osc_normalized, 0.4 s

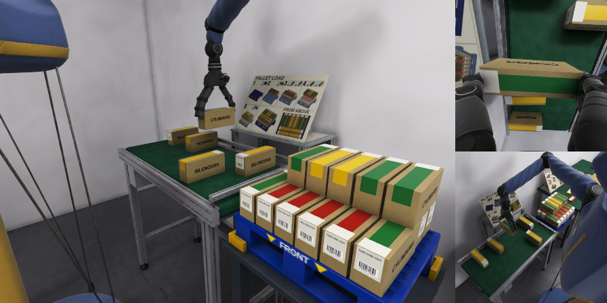R 678 -367 215, 1 0 -100, -90 44 -1, 152, tips 0 -97 173, 15 96 174, -15 97 174. Base. Camera -343 -879 372, 87 39 -30, 41 -91 -2

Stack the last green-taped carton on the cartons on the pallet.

[-0.418, -0.591, 0.072, 0.000, 0.000, 0.000, -1.00, 0.000, 0.000, 0.000, 0.000, 0.000, 0.000, 0.000, 0.000, 0.000, 0.000, 0.000, 0.001]
